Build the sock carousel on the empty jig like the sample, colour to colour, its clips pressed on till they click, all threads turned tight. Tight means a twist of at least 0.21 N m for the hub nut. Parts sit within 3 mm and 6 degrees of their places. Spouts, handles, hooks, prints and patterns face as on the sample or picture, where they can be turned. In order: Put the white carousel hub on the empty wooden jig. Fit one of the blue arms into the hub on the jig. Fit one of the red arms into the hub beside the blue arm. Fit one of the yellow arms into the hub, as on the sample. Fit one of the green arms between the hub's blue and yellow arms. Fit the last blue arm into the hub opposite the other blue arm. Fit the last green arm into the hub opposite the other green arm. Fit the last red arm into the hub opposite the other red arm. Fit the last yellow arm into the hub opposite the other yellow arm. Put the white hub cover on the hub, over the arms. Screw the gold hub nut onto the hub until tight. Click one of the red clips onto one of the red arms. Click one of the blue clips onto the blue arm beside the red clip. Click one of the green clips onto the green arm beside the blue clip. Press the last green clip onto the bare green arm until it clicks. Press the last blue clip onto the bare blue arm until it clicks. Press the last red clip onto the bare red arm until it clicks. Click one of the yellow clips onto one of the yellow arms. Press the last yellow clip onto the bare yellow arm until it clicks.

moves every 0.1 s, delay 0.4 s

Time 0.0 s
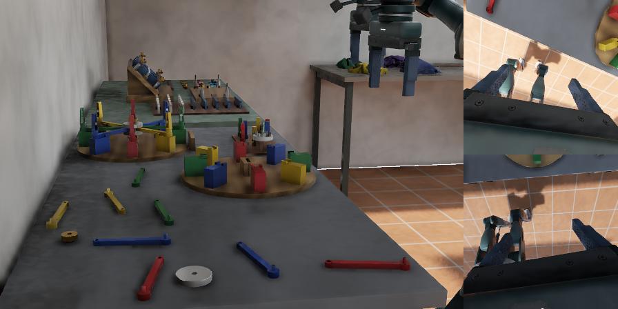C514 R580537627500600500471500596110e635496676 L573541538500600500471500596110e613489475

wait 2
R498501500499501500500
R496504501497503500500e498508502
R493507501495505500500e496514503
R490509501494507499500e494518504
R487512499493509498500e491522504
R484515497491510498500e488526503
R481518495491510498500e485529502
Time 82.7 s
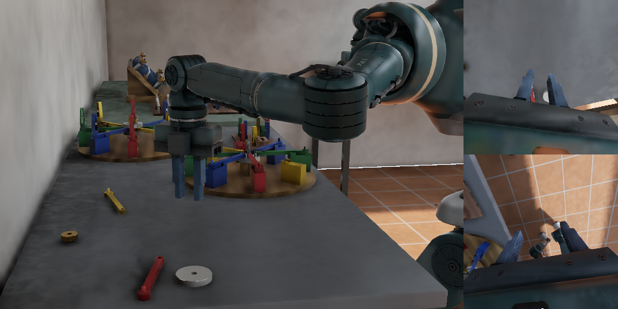C514 R590567679500600500599500515069e664515664 L475584499501600501593500464026e532534449

L487531467499488500500e502504500
L491531480500491501500e500505501
L496524492500494501500e499504501
L499513499
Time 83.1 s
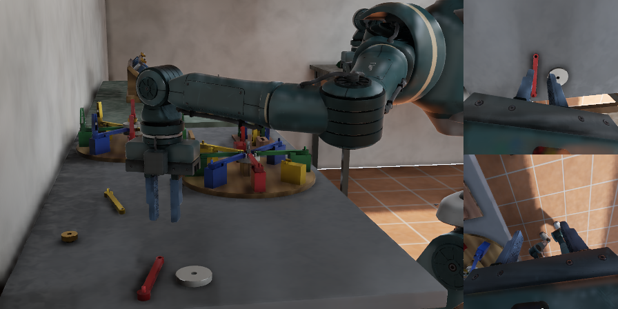C514 R590567679500600500599500515069e664515664 L467589479501600501598499481026e535536448

hold
L500500500
hold
hold
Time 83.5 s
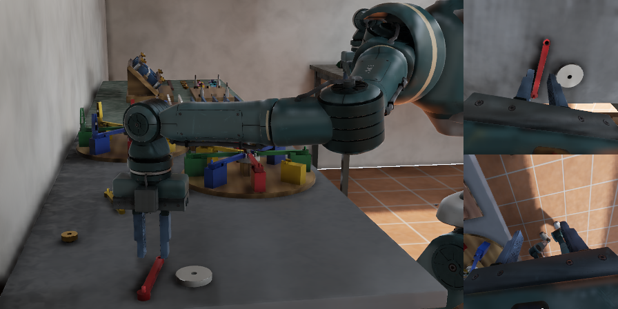C514 R590567679500600500599500515069e664515664 L464599474500600501600500491026e535537448

hold
L499509500
L499517500500500500490
L499519500
L500515501
L500508500
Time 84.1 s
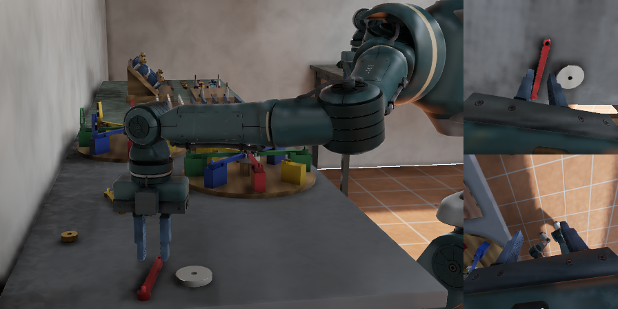C514 R590567679500600500599500515069e664515664 L464599474500600501600500491026e535537448

L500503500
hold
L500500500500500500484
hold
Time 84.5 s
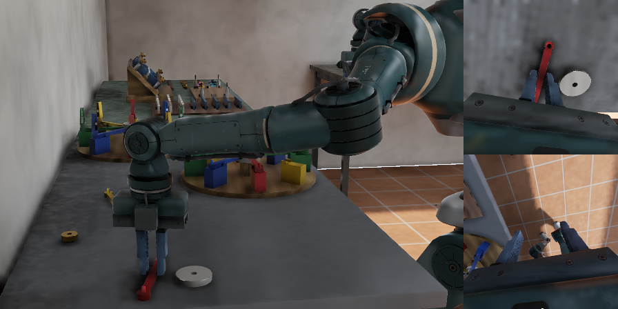C514 R590567679500600500599500515069e664515664 L464606474500600501600500491016e534538449

hold
hold
hold
hold
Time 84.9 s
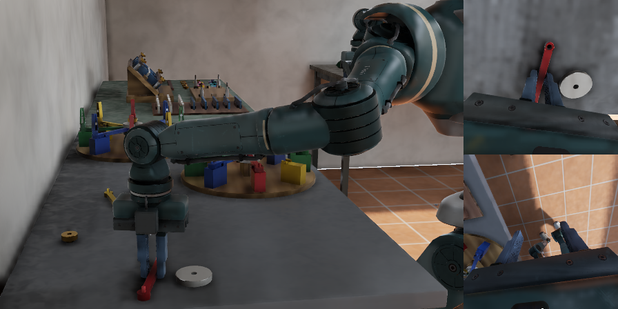C514 R590567679500600500599500515069e664515664 L464607474500600501600500491012e534538449

L500490500500502500500e501501500
L500478501500504500500e502499499
L501467504500510500500e502494498
L502461507499516499500e501492498
L503459513499519499500e498491499
L504461520500519500500e496492500
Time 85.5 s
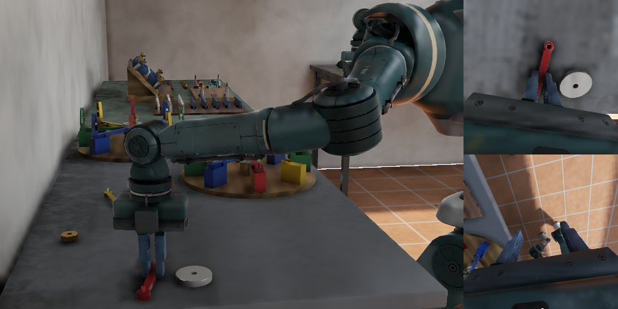C514 R590567679500600500599500515069e664515664 L464605474500600501599500490011e534538449

L506465527500520500500e493495502
L507470532500520500500
L508476537500519500500
L509482540500519499500
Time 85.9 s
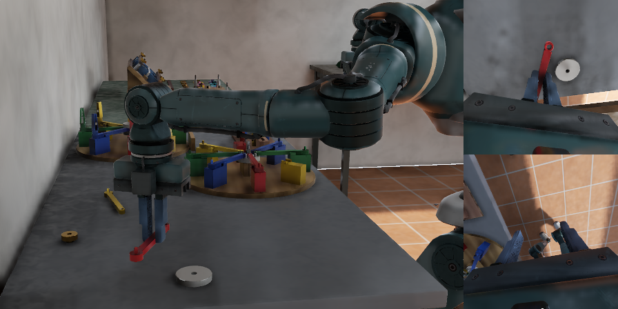C514 R590568679500600500599500515069e664515664 L465588478500600500594500467011e534534448

L510487543500520499500
L510490543500520500500e482497509
L510493544501519500500e480497511
L510496544501519500500e478495513
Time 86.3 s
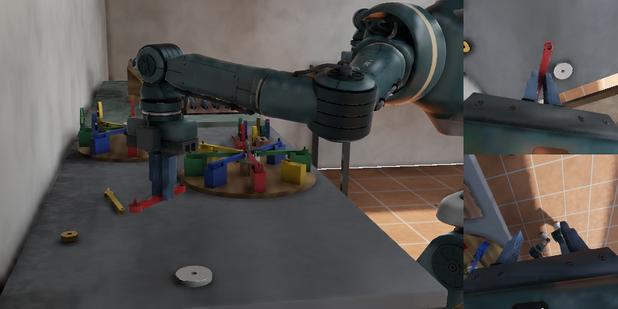C514 R590567679500600500599500515069e664515664 L468577489500600500584500445011e531533449

L510499545500520500500e477494514
L510499545500520500500
L510500545500519500500
L510500544500519499500
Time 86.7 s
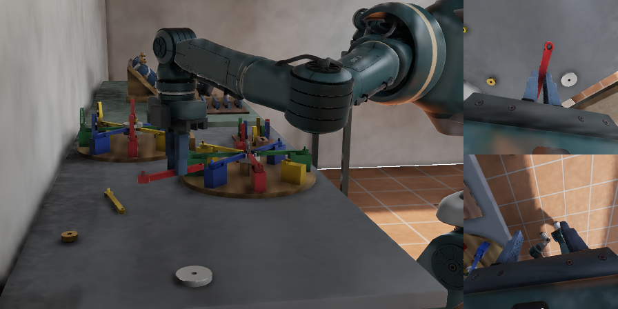C514 R590567679500600500599500515069e664515664 L473572509500600500562500421011e521530455

L510500545501520499500
L510500545501520500500
L510500544501519500500
L510500544500519500500
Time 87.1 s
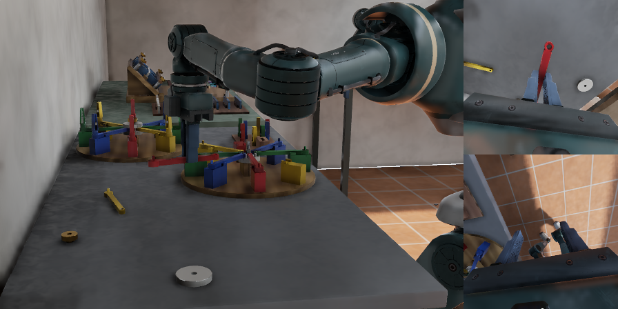C514 R590567679500600500599500515069e664515664 L478572528500600499537499407011e510526463

L510500545500520500500
L510500545500520500500
L511500545501520500500
L510500544501519500500e483489540
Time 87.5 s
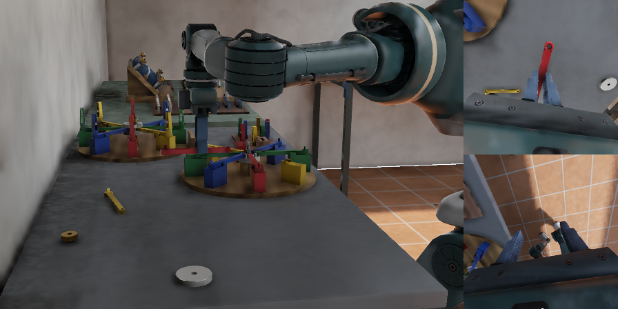C514 R590567679500600500599500515069e664515664 L483572546500600500510500400011e500522475

L510500544500519500500e485488542
L510499545500519500500e487490544
L511499545501520500500e490494543
L511500544501520500500e493494542
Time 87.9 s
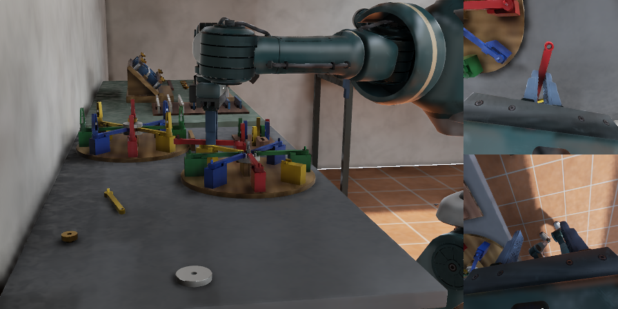C514 R590567679500600500599500515069e664515664 L487572565500600499481500402011e491518492

L510501544500519500500e496493545
L510500544500519500500
L510499545501520500500
L510499544501520500500
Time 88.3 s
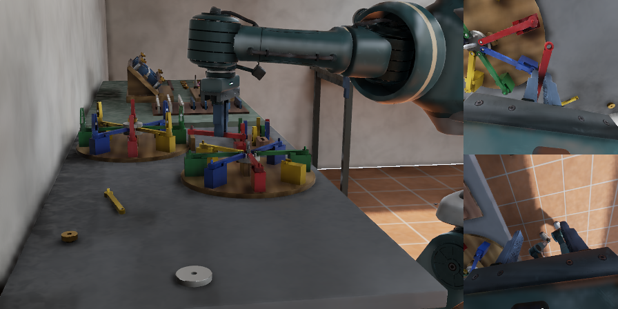C514 R590567679500600500599500515069e664515664 L492572583500600500454500411011e487514511

L510500544500519500500
L511500544500519500500
L511500544501519500500
L510501544501520500500
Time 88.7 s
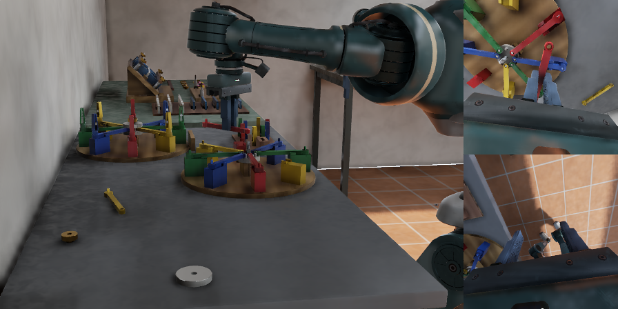C514 R590567679500600500599500515069e664515664 L496572599500600499433500425011e487513525

L510505543500520500500
L509511540500519500500
L506524526501519501500
L502534511501518501500
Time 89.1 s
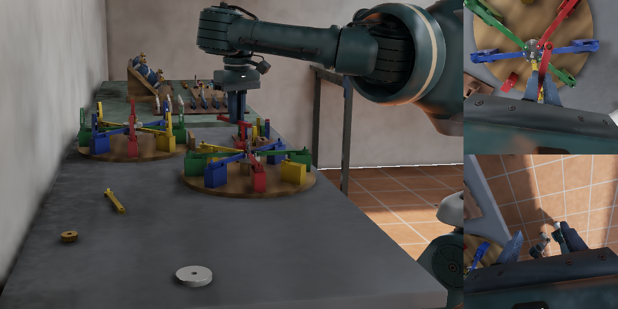C514 R590567679500600500599500515069e664515664 L502572620500600499413500450011e493513548

L500533501500513500500
L500524499500507500500
L500513500501503500500
hold
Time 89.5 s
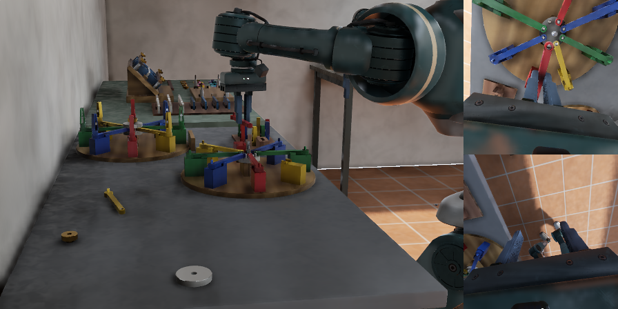C514 R590568679500600500599500515069e664515664 L505579634500600499403500476011e498518559

hold
hold
L500502499
L500505499
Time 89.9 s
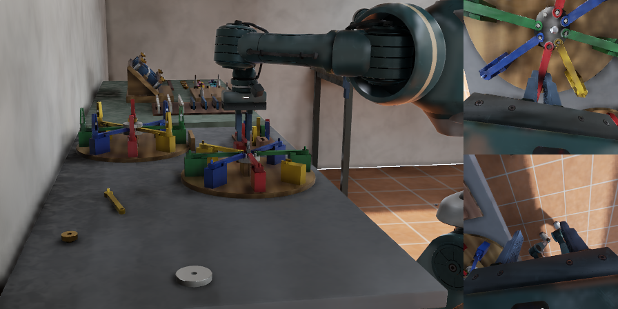C514 R590567679500600500599500515069e664515664 L505588634500600500401500486011e498522560

L500508499
L500508500
L500508500
L500506501
L500504500
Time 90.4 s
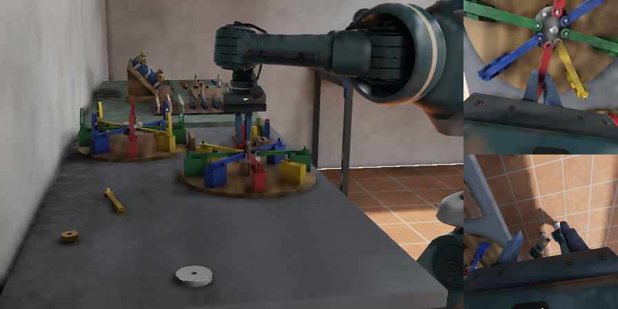C514 R590567679500600500599500515069e664515664 L505589634500600500401500486011e498523559

hold
hold
hold
L500500500500500500510
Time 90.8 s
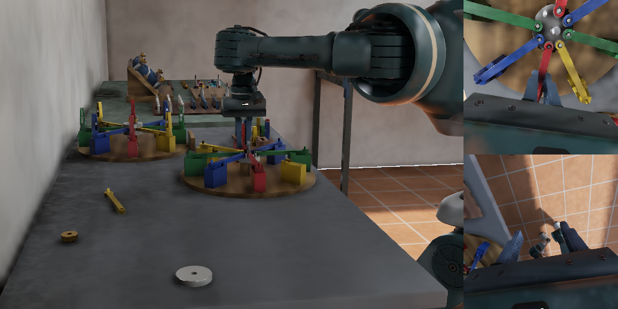C514 R590567679500600500599500515069e664515664 L505592634500600500401500486011e498524560

hold
hold
hold
hold
hold
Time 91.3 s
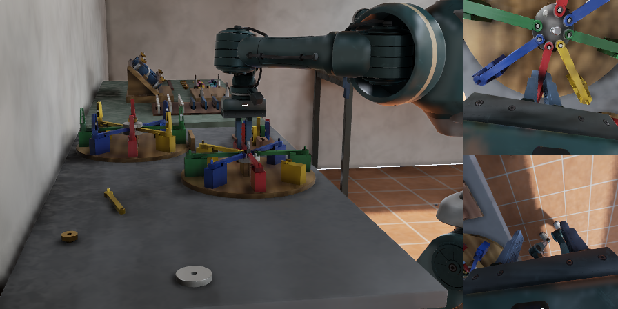C514 R590567679500600500599500515069e664515664 L505592634500600500401500486016e498524560

L500489500
L497479497500499500500
L485478485500498500500
L472485470500497500505
L463492461500496500500
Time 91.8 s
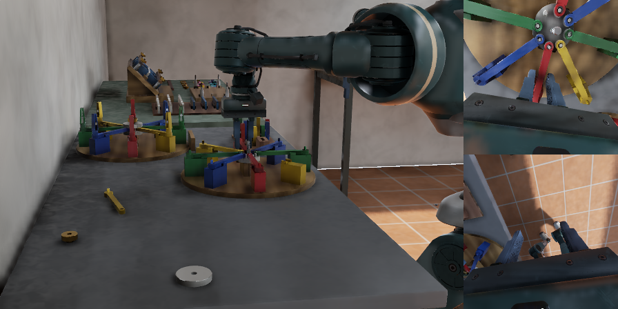C514 R590567679500600500599500515069e664515664 L505591634500600500401500486021e498523560

L462497459500496500500e485494461
L461500458499496500500
L461500459499496500500
L461500458500496500500
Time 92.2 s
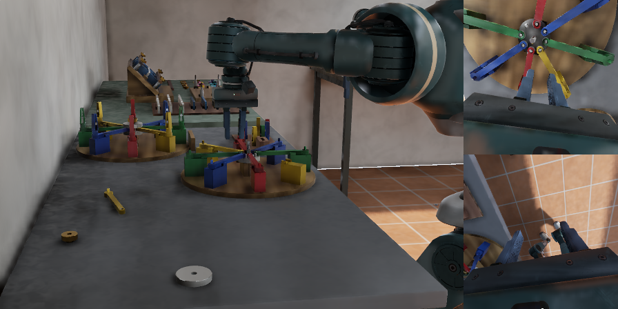C514 R590567679500600500599500515069e664515664 L495584624500600500402500482026e492520549

L461500458500496500500
L461500459500496500500
L461500459500496500500
L461500458500496500500
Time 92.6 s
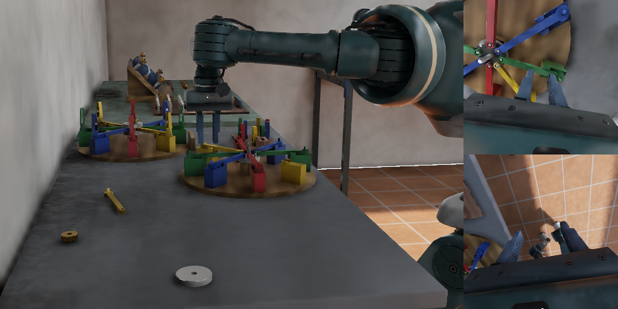C514 R590567679500600500599500515069e664516664 L481584609500600500403500477026e489519537

L462500458499496500500
L461501459499496500500e501499480
L461502459500496500500e501500482
L462506459500496500500e501501486
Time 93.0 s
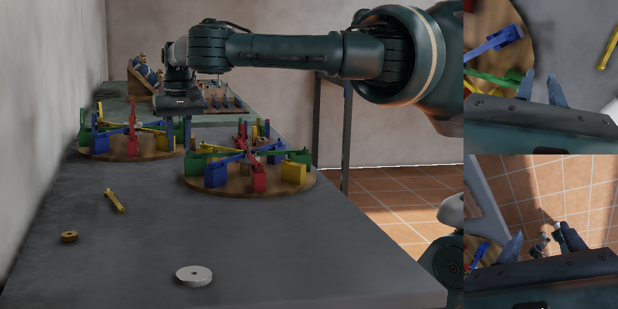C514 R590567679500600500599500515069e664516664 L464584592500600500404500471026e487520522

L464512460500497500500
L468522466500497500500
L474530473500496500500
L485531484
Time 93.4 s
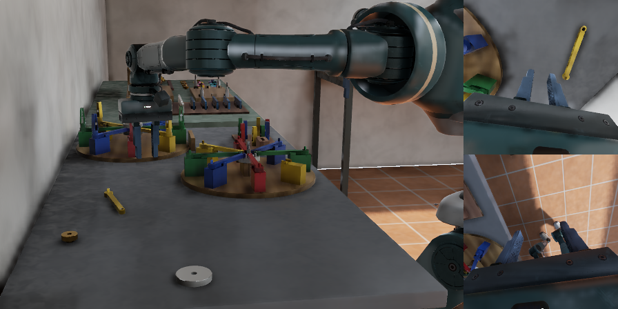C514 R590567679500600500599500515069e664515664 L445585573501600500406501465026e487520511

L493525493499498501500
L499514499
L500505500
hold
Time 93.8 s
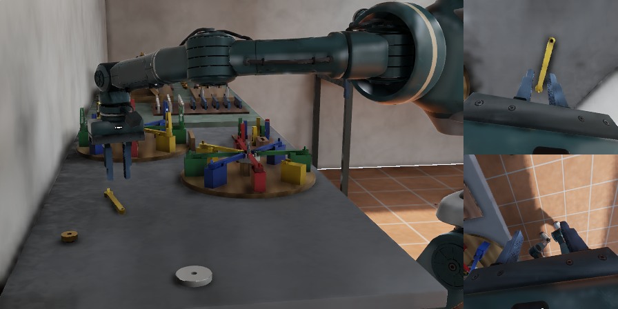C514 R590567679500600500599500515069e664515664 L435594562501600500408501461026e487523510

hold
L500508500
L500516501501500500490
L500519501
L500515501
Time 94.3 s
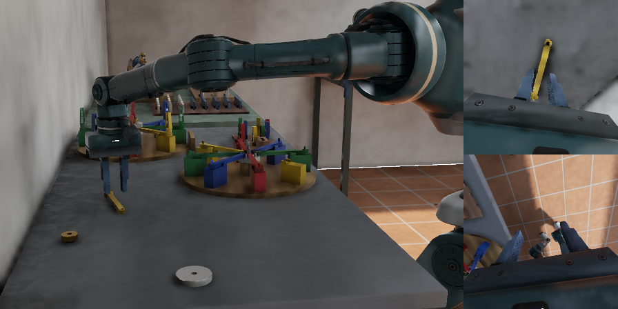C514 R590567679500600500599500515069e664515664 L434599561500600500408500460026e487526511

L500509500
hold
hold
L500500500500500500484
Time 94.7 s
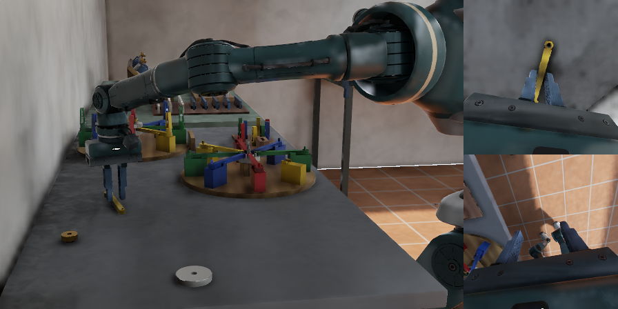C514 R590567679500600500599500515069e664515664 L434605561501600500408501460016e487529513

hold
hold
hold
hold
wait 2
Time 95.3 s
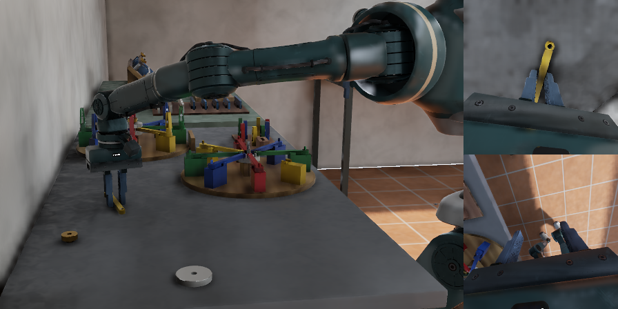C514 R590567679500600500599500515069e664515664 L434607562500600501408501460016e487529513

hold
L500491500500502500500
L500482500500505500500
L502476501500510500500
L504475503500515500500
L508474504500519500500
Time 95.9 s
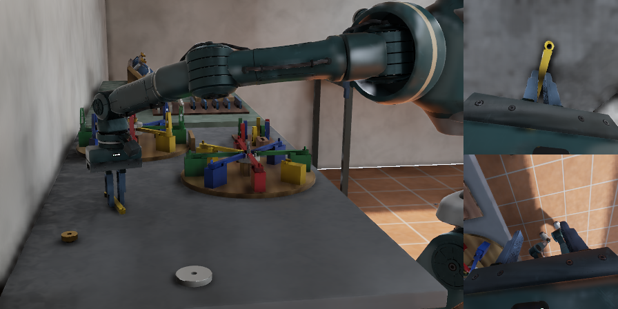C514 R590567679500600500599500515069e664515664 L434607562501600501408501460011e487529513

L512475505500520500500
L516478508500520500500
L518481510500519500500
L521485511499519500500
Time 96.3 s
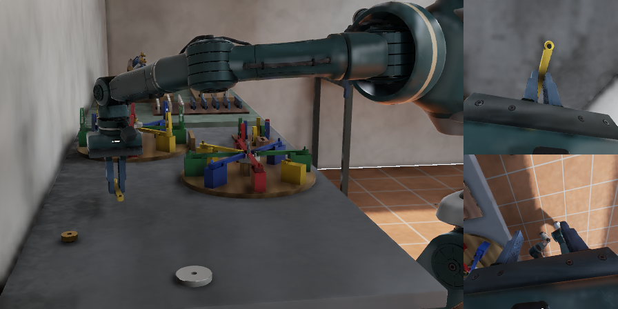C514 R590567679500600500599500515069e664515664 L435598562500600501404500473011e487526510

L523487512500520499500
L524491512500520499500
L524493513500519500500
L525495513500519500500e501495499
